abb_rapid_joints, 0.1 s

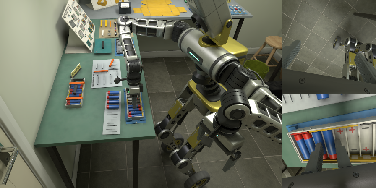R joints 93 38 -108 119 -99 60 -80, 373 -67 851, 8 25 -97, -29 -92 -26, 24. L joints 110 89 -80 117 -75 116 -144, 300 400 1060, 0 0 -100, 6 -100 0, 110. Torso joints 371. Base. Camera 658 625 1623, -31 -66 -68, -92 40 2
T_ROB_R: MoveAbsJ [92.6,37.8,-107.7,118.9,-98.8,60.2,-79.8], vmax, fine, tool0;
T_ROB_R: g_MoveTo 24.5;
T_ROB_L: MoveAbsJ [110.2,88.7,-80.3,117.3,-74.9,116.3,-144.3], vmax, fine, tool0;
T_ROB_L: g_MoveTo 110.0;
Set_torso [370.9];
Set_base [0.0,0.0,0.0];

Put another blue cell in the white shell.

T_ROB_R: g_MoveTo 31.8;
